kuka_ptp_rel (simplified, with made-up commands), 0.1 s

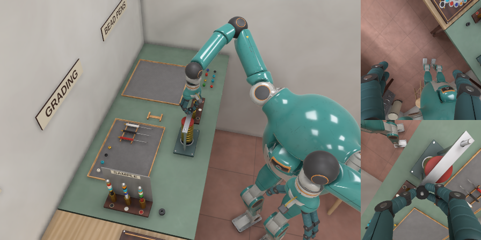R joints 70 132 -56 129 116 -73 24, 292 -442 189, 0 -1 -100, 100 -7 0, 16, tips 0 -16 145, 12 16 146, -12 18 147. L joints 143 72 -80 87 -56 115 -36, 431 218 444, 0 0 -100, 0 -100 0, 126, tips 0 75 145, 12 -74 147, -12 -74 147. Torso joints 435. Base. Camera 878 341 1222, -37 -55 -75, -84 54 2

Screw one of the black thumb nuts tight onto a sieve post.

R: PTP_REL {A1 -1.61, A2 0.38, A3 1.15, A4 0.00, A5 0.49, A6 0.70, A7 10.68}
R: GRIP(1.5)
R: SET_thumb({thumb_x 0.0, thumb_y -0.8, thumb_z 1.0})
R: SET_index({index_x 0.0, index_y 1.5, index_z 0.9})
R: SET_middle({middle_x 0.0, middle_y 0.8, middle_z 0.9})
L: PTP_REL {A1 0.03, A2 -0.01, A3 0.01, A4 0.03, A5 0.02, A6 0.00, A7 0.05}
